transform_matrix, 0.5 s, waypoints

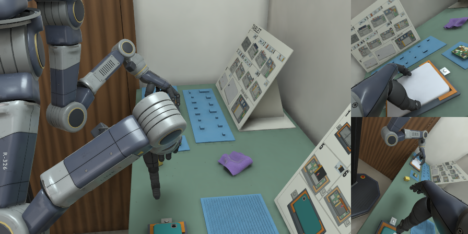R 317 -186 114, 0 9 -100, 3 100 9, 96, tips 15 -12 123, 21 106 124, 4 106 125, -13 107 122, -28 104 102. L 341 325 35, 2 -15 -99, -100 0 -2, 79, tips 16 -2 125, 24 -90 126, 7 -102 125, -10 -42 56, -22 -41 52. Base. Camera 324 -816 559, 5 90 -44, 100 -7 -3
right matrix: -1.000 0.027 0.002 0.317 0.027 0.996 0.089 -0.186 0.001 0.089 -0.996 0.114; gripper: 0.096; thumb: 0.015 -0.012 0.123; index: 0.021 0.106 0.124; middle: 0.004 0.106 0.125; ring: -0.013 0.107 0.122; little: -0.028 0.104 0.102
left matrix: 0.001 -1.000 0.022 0.341 -0.989 -0.004 -0.151 0.325 0.151 -0.022 -0.988 0.035; gripper: 0.079; thumb: 0.016 -0.002 0.125; index: 0.024 -0.090 0.126; middle: 0.007 -0.102 0.125; ring: -0.010 -0.042 0.056; little: -0.022 -0.041 0.052
base: 0.000 0.000 0.000

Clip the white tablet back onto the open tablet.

right matrix: -1.000 0.027 0.000 0.318 0.027 0.996 0.088 -0.185 0.002 0.088 -0.996 0.115
left matrix: 0.002 -1.000 0.024 0.341 -0.988 -0.005 -0.156 0.325 0.156 -0.023 -0.987 0.045; gripper: 0.096; thumb: 0.015 0.011 0.123; index: 0.024 -0.101 0.126; middle: 0.006 -0.102 0.125; ring: -0.010 -0.039 0.065; little: -0.022 -0.040 0.057
